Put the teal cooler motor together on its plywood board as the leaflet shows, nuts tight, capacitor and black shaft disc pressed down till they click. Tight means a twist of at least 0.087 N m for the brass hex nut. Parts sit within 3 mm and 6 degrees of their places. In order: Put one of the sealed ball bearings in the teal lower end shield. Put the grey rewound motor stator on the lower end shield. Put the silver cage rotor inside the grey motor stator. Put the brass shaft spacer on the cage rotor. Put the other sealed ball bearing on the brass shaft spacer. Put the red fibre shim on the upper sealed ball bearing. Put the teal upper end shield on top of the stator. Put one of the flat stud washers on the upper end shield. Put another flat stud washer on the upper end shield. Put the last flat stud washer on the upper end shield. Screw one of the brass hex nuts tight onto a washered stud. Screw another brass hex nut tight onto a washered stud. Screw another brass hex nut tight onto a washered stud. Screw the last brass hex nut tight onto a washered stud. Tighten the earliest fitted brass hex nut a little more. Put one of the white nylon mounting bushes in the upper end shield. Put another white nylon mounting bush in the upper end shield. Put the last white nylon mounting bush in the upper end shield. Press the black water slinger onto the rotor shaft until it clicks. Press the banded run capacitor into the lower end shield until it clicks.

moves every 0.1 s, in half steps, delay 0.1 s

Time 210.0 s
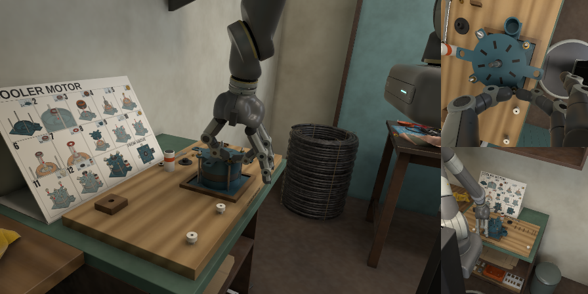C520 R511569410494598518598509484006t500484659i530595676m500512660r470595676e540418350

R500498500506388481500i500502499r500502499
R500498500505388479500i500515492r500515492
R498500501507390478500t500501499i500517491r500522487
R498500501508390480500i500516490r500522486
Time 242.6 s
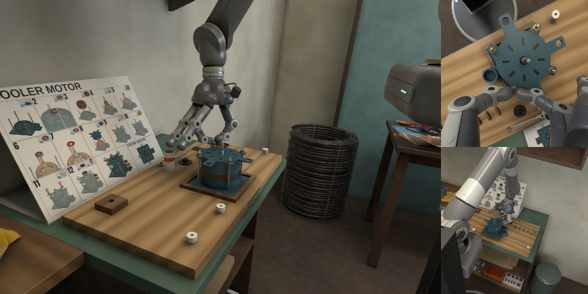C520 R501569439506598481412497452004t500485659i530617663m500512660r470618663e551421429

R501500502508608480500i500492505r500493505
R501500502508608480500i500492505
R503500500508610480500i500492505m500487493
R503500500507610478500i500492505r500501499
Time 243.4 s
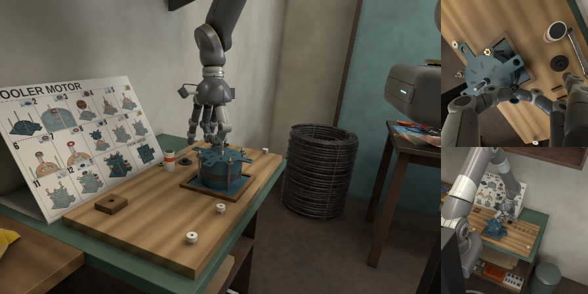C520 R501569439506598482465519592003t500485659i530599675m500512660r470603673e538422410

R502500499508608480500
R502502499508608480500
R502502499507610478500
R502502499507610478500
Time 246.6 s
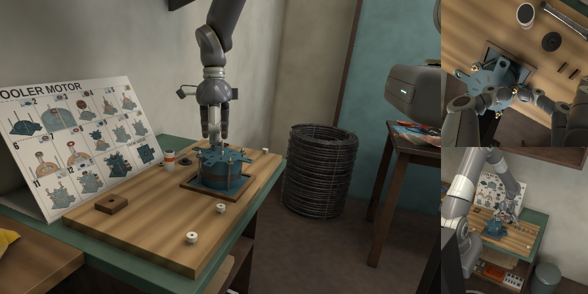C520 R501569439506598482491519598007t500484658i530623659m500515660r470620661e535423405

R500500500492388520500i500502498r500504496
R500500500493388522500r500503497
R500500500492388520500i500503497r500505496
R499498498492388520500
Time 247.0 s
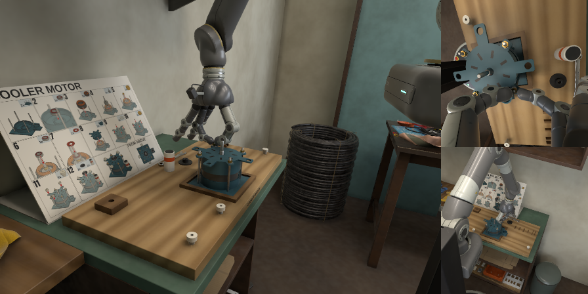C520 R501569439506598482417515554008t500484658i530622659m500515660r470621660e541421415

R499500498492388520500r500503497
R502500499492388520500
R502500499492388520500
R500500500492386520500e526504536
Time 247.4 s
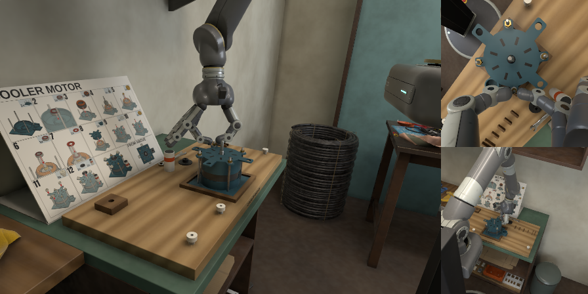C520 R501569439507598482404501471008t500484658i530622659m500515660r470625657e547421424

R500500500492388520500
R502500499491388521500
R503500500492388523500
R501500502492396520500
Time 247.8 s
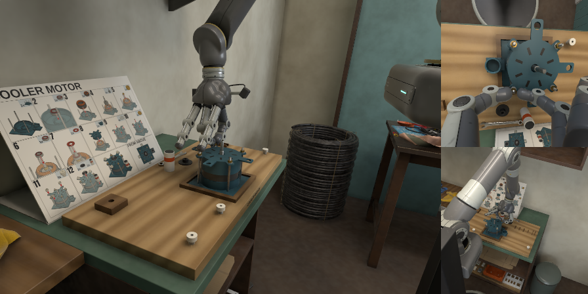C520 R501569439506598482462485409008t500484658i530622659m500515660r470625657e553422433

R500500500497436512500
hold
R499500498500498500500
hold
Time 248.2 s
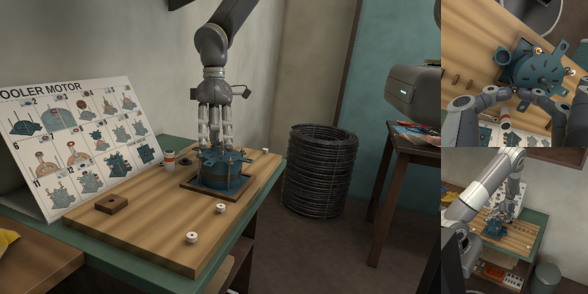C520 R501569439506598482502482402007t500484658i530622659m500515660r470625657e557424438

hold
Rt500504500i500502498m500496500
R503498500500502500500t500505500m500495500
R501498502500512497500t500505500m500495500
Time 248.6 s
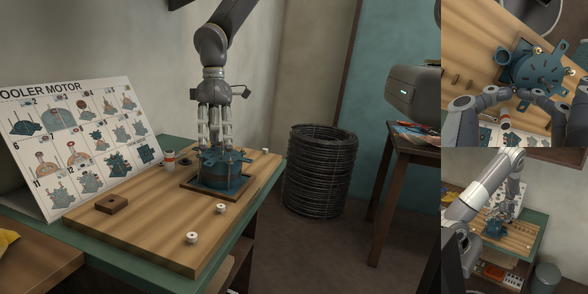C520 R501569439506598482502482402005t500485658i530622660m500513660r470625657e557424438

R500500500501528494500t500501499m500498499
R499500498503560488500t500503497i500501499m500493496r500497503
R499500498507592483500t500506495i500498502m500489493r500493506
R500500500508606480500t500508494i500494505m500487491r500493506
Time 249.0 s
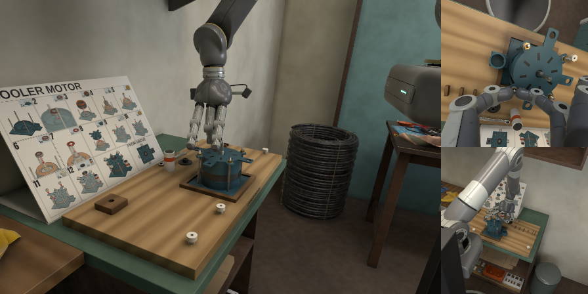C520 R501569439507598482467485407003t500486659i530621661m500512661r470624658e555423436

R500500500508606480500i500492506m500487492r500492506
R498500501508606480500t500509494i500491506m500486492r500492506e470492458
R500500503506606481500i500493505r500492506
R501500502506606481500i500492505r500492505
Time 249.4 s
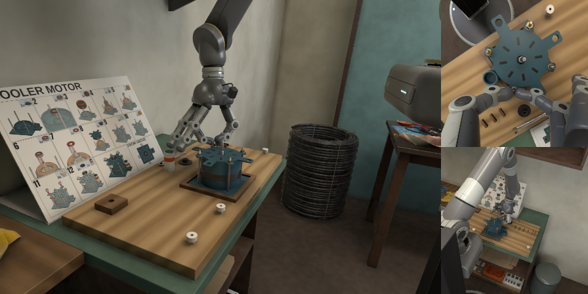C520 R501569439507598482408499461002t500486659i530611668m500511660r470614666e549421427

R501500502508606480500i500492505r500492505
R501502502508606480500i500494503r500492505
R501502502508606480500i500495502r500492505
R503502500508606480500i500496502m500487493r500493504
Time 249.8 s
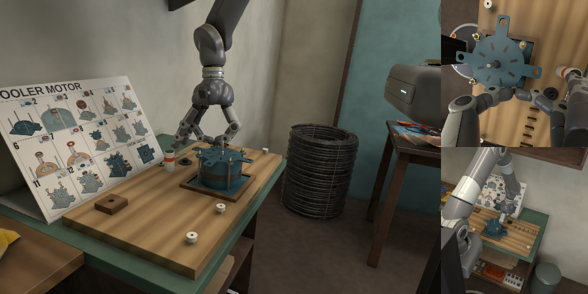C520 R501569439506598481410513541002t500486659i530603673m500511660r470604672e544421419

R503502500508606480500i500494503r500496502
R503502500508604480500
R503502500508604480500i500496502r500498501
R503502500508606480500e470514450
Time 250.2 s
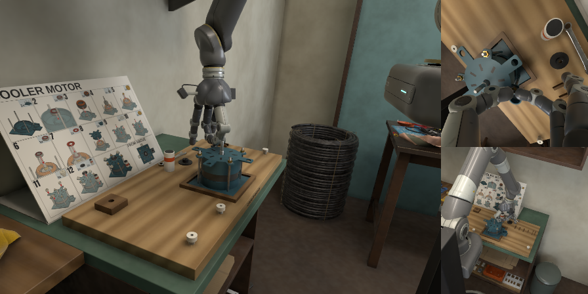C520 R501569439506598482471519594002t500486659i530597675m500511660r470599675e538422410

R503502500508608480500
R502502499508606480500
R502502499506606481500
R502502499506606481500
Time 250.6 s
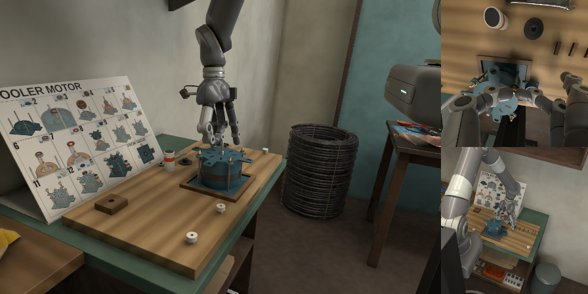C520 R501569439506598482552512585002t500486659i530596676m500511660r470598676e532425399

R502502499507606478500
R502502499507606478500
R502502499508606480500
R502502499508604480500
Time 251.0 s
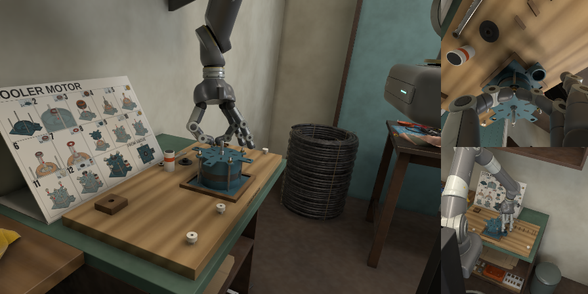C520 R501569439506598482598497519002t500486658i530596676m500512661r470598676e526430389

R502502499508606480500
R502502499506606481500
R503502498506598481500
R502502499503560488500
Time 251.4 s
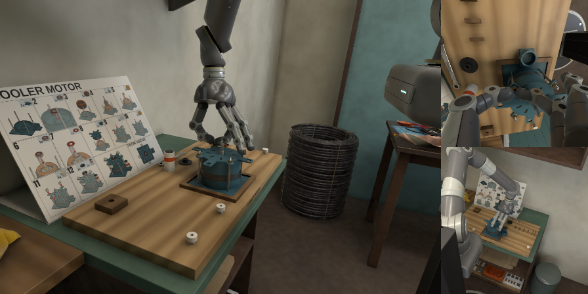C520 R501569439506598482580485442002t500486658i530596676m500512661r470598676e521438379

R502502499501520494500
hold
Rt500508496i500498500m500485491r500499500
R502502499500498500500t500506497i500499500m500489493
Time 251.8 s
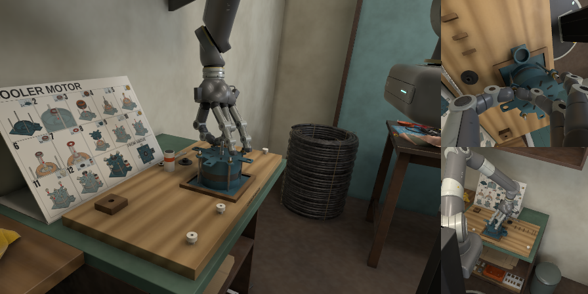C520 R501569439507598482568482429002t500486658i530595676m500512661r470597676e520441376

Rt500502499m500496498r500501500
R502502499498492501500t500499500i500502500m500501500r500501500
R502502499498472504500t500498500m500502500
R502502499497450510500t500497500m500503500
R502502499496422515500
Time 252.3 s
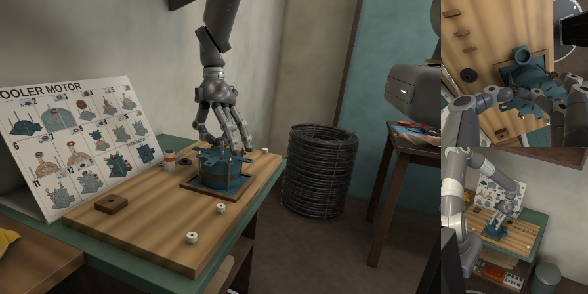C520 R501569439507598482575483436004t500485658i530596676m500513661r470598676e520440377

R501500502494400519500
R500498500492390520500i500501499m500501500r500502499
R498498501492388520500m500501500
R498500501492386520500t500501500i500508496r500507496
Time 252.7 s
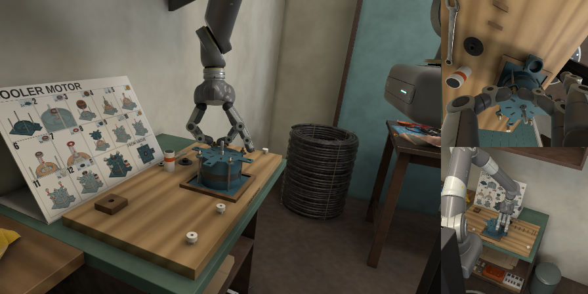C520 R501569439506598482600494501008t500483658i530596676m500515661r470598676e524433386

R501500502492388520500i500517490m500500499r500514491
R501498502491388521500i500520487m500499499r500519487
R500498500491388521500i500517488
R498500501492388520500r500511492
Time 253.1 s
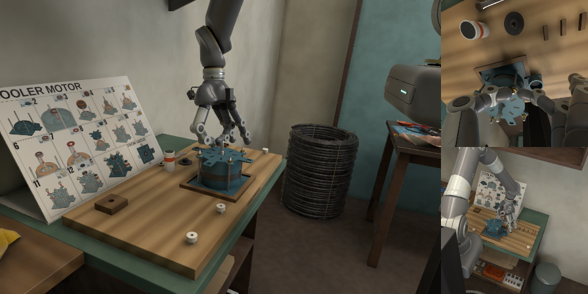C520 R501569439507598482563510577008t500484658i530611668m500515660r470611668e530426397

R498500501493388522500
R500500500492390520500
R500498500492390520500
R500500500492388520500e523492540
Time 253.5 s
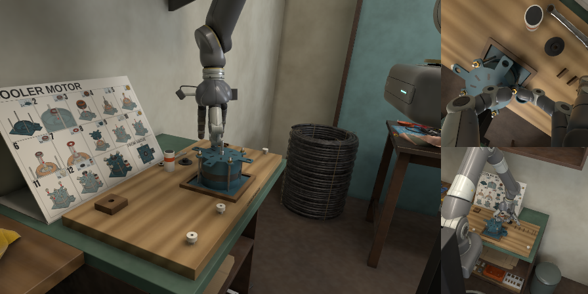C520 R501569439507598482481519596008t500484658i530621660m500515660r470622659e536423407

R500500500492388520500
R499500498491388521500
R500498500491388521500i500501499r500501499
R500500500492388520500
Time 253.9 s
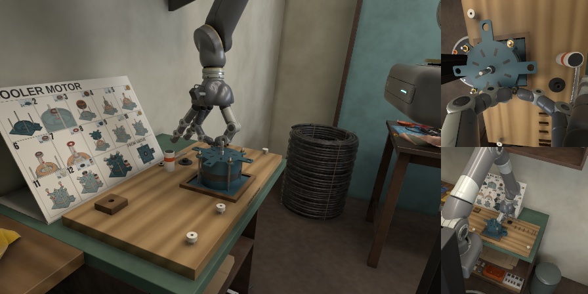C520 R501569439506598482412514545008t500484658i530621660m500515660r470622660e542421417

R500500500492388520500i500502498
R500500500492390520500i500503498r500502498
R502500499492390520500
R502500499492388520500
